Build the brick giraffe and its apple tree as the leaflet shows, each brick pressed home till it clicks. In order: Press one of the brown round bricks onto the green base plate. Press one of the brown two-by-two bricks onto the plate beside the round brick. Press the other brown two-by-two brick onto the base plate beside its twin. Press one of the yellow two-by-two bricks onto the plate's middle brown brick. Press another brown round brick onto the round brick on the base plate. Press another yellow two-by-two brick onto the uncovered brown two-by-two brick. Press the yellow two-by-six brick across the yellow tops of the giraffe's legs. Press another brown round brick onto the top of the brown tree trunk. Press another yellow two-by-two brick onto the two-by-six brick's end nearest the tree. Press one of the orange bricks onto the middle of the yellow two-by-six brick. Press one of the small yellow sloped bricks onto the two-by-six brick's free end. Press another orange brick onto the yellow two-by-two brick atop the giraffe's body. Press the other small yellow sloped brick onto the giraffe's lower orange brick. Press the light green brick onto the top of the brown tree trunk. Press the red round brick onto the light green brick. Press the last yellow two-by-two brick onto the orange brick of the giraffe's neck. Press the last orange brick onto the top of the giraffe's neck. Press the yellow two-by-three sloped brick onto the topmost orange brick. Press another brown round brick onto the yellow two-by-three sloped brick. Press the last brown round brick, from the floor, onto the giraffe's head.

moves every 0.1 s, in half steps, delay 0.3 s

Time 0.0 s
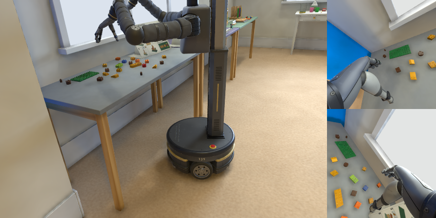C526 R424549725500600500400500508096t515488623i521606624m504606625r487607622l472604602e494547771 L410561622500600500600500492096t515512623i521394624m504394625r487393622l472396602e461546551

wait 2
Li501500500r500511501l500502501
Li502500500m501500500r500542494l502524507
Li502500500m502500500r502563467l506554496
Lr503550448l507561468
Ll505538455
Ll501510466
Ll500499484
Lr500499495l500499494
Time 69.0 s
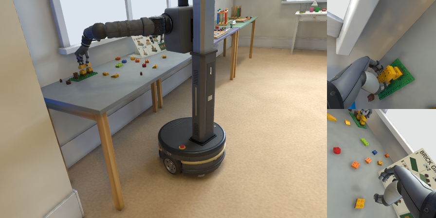C526 R479591753500600500400500502046t515516624i523577626m506577625r490540566l479540559e579545781 L350608664506594466586478454025t515474624i523434625m505434625r490457555l478458551e406544598

L502512506
L501508502
L506504498
L509500497498500501500e500494494
L508498499491502505500e500492506
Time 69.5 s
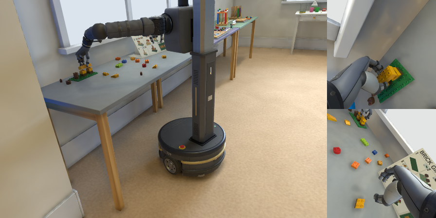C526 R479591753500600500400500502046t515516624i523577626m506577625r490540566l479540559e579545781 L351610665502594465583479449025t514474624i523434625m505434625r490457555l478458551e406545598

L503496503486502509500e496492520
L500496500487502506500
L496498495
L495500493502500499500
L497502492506498498500
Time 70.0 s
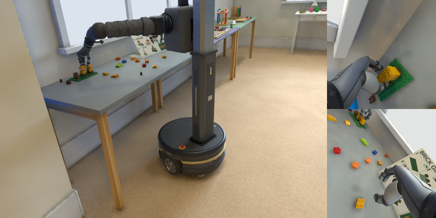C526 R479592753500600500400500502046t515516624i523577626m506577625r490540566l479540559e579545781 L352610665498591459584479449025t514474624i523434625m505434625r490457555l478458551e405544600

L500502494511498501500
L502504495518500502500
L504506494520500508500
L506508494516500516500
L506526498513500519500
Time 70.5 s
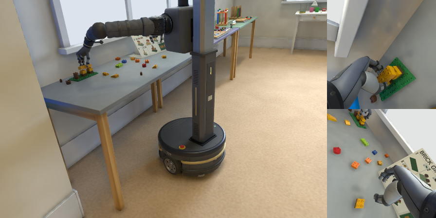C526 R479591754500600500400500502046t515516624i523577626m506577625r490540566l479540559e579545781 L351610663498593464584482449025t514474624i523434625m505434625r490457555l478458551e407544595

L504544499510500518500
L504544499506500511500
hold
hold
hold
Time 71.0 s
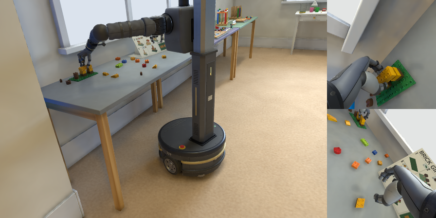C526 R480591753500600500400500502046t515516624i523577626m506577625r490540566l479540559e579545781 L352612663483596477585503448025t512475624i522435624m505435624r490457555l478458551e409546589

L501542497
L499548498
L499546496
Lt507468489m500516494
Lt502492498i500506499m500506499
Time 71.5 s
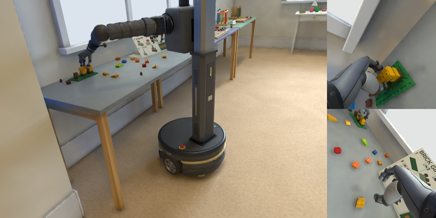C526 R480591753500600500400500502046t515516624i523577626m506577625r490540566l479540559e579545781 L352613664482596477585504448025t510475624i522435624m505435624r490457555l478458551e409547589

Lt501498501i500504500m501503500
Lt501496499i500506499m501504499
Lt501493498i499507499m500505499
Lt501492497i499507498
Lt501491497i499507498
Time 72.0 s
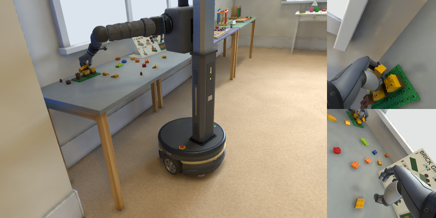C526 R479591753500600500400500502046t515516624i523577626m506577625r490540566l479540559e579545781 L352618663483596477585502447000t515455620i522445623m506446622r490456555l478458551e409548589

L501488502t501490496i499508497m500505497
L497470503
L499450511502500499500t501489496
L509436525505500496500m500505498
L528448550506502494500
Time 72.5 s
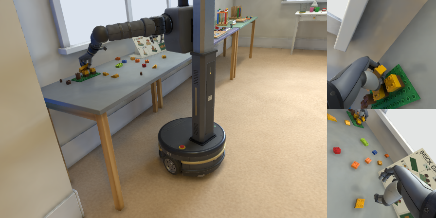C526 R479591753500600500400500502046t515516624i523577626m506577625r490540566l479540559e579545781 L352617663483596476585502447000t515456620i523447623m506448622r490456555l478458551e409547589

L554478577510504492500e485492535
L570502592512504492500e482496546
L573508593512504492500i499508497e483500555
L568518586511504490500e485504554
L560534575511502490500m499506497
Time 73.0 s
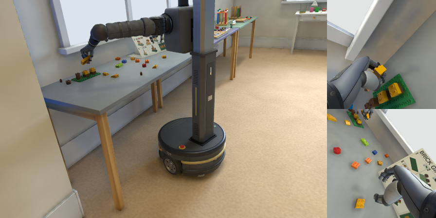C526 R479591753500600500400500502046t515516624i523577626m506577625r490540566l479540559e579545781 L362606679488598484584501446000t515456621i523447623m507448623r490456555l478458551e407545596

L541550551510502492500t500488495
L519562523507502495500
L503558503505502496500
L501544497
L500524500
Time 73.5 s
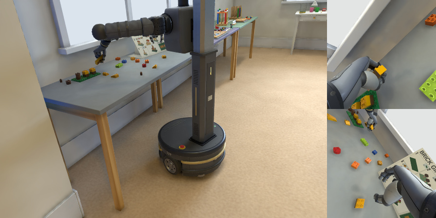C526 R479592754500600500400500502046t515516624i523577626m506577625r490540566l479540559e579545781 L375617696495600493583500444000t515456621i524448623m506449623r490456555l478458551e404549607

L500510500
L500502500m500505498
Li498508497
hold
hold
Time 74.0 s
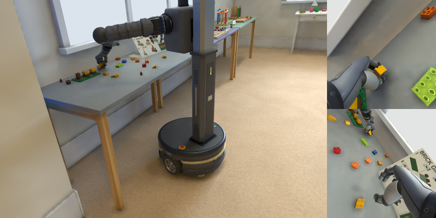C526 R479591754500600500400500502046t515516624i523577626m506577625r490540566l479540559e579545781 L375623696496600494582500443000t515456621i524447623m506449623r490456555l478458550e404552607

Lt500491497i498507498m499504498
Lt500497499i499502499m500501499
Lt500501500i500499500m500499500
Lt500502500i500498500m500498500
Lt500503500i500497500m500497500
Lt500504500i500496500m500495500
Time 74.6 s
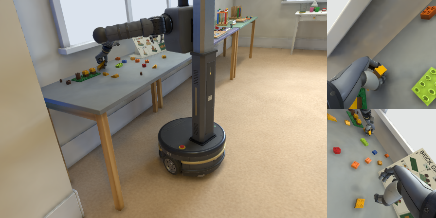C526 R479591753500600500400500502046t515516624i523577626m506577625r490540566l479540559e579545781 L375623696496600494582500443000t515457621i524446624m507448623r490456555l478458550e404552607

Lt499516502i501486501m501484501r500502504l500501503
Lt500525503i500481502m500479502r500501503
Lt500521502i500482501m500480501r500502506l501502506
Lr500501503l501501503
Lt500505500i500495500
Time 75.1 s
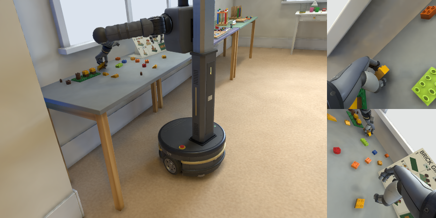C526 R479591753500600500400500502046t515516624i523577626m506577625r490540566l479540559e579545781 L375623696496600494582500443025t515473623i524432625m507432624r490458558l478459553e404552607

Lr500500502l500500502
hold
Lm499500501
Lr500500502l500500502
hold
Lr500500502
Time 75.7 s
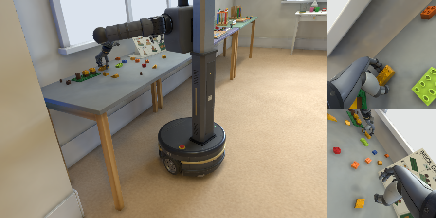C526 R479591753500600500400500502046t515516624i523577626m506577625r490540566l479540559e579545781 L375623696496600494582500443050t515486624i524421626m506421625r490459563l478461558e404552607

Ll501500501
Lr500501501
hold
L500498500
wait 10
Le502518495
Le506538492
Le509546489
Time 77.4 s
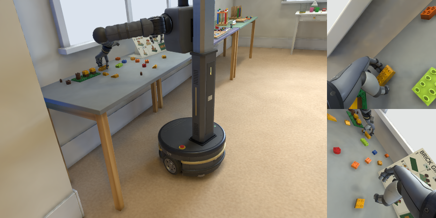C526 R479591753500600500400500502046t515516624i523577626m506577625r490540566l479540559e579545781 L375623696496600494582500443049t515486624i524421626m506421626r490460566l479461560e404552607

Le509544490
Le509540495
Le511542494
Le512544498
Le514544497
